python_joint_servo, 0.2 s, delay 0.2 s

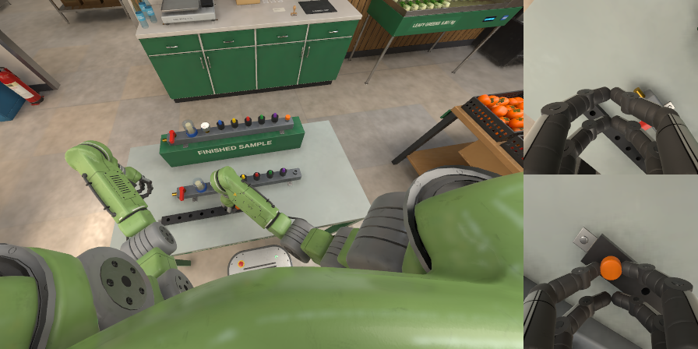R joints -42 -3 24 81 134 128 45, 375 65 855, 0 0 -100, -66 75 0, 18, tips 18 -16 146, 18 18 146, -18 8 142, -18 -8 143. L joints 30 -8 59 61 122 145 -128, 451 414 971, 0 0 -100, 76 -65 0, 0, tips 18 6 146, 18 -7 146, -18 -5 146, -18 7 146. Torso joints 805. Base. Head -10 62. Camera 97 -10 1633, 46 -9 -88, -18 -98 0
right.servo_j([-0.730, -0.045, 0.412, 1.413, 2.346, 2.226, 0.787])
right.gripper.move(0.018)
right.move_thumb(0.018, -0.016, 0.146)
right.move_index(0.018, 0.018, 0.146)
right.move_middle(-0.018, 0.008, 0.142)
right.move_ring(-0.018, -0.008, 0.143)
left.servo_j([0.528, -0.136, 1.022, 1.057, 2.136, 2.527, -2.241])
left.gripper.move(0.000)
left.move_thumb(0.018, 0.006, 0.146)
left.move_index(0.018, -0.007, 0.146)
left.move_middle(-0.018, -0.005, 0.146)
left.move_ring(-0.018, 0.007, 0.146)
torso.move(0.805)
base.move(0.000, 0.000, 0.000)
head.move(-0.179, 1.080)

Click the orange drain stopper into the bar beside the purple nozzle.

right.servo_j([-0.717, -0.091, 0.534, 1.451, 2.212, 2.424, 0.682])
right.gripper.move(0.003)
right.move_thumb(0.018, -0.008, 0.143)
right.move_index(0.018, 0.006, 0.142)
right.move_middle(-0.018, 0.006, 0.142)
right.move_ring(-0.018, -0.007, 0.142)
left.move_thumb(0.018, 0.003, 0.145)
left.move_index(0.018, -0.004, 0.144)
left.move_middle(-0.018, -0.002, 0.145)
left.move_ring(-0.018, 0.003, 0.145)
head.move(-0.181, 1.078)
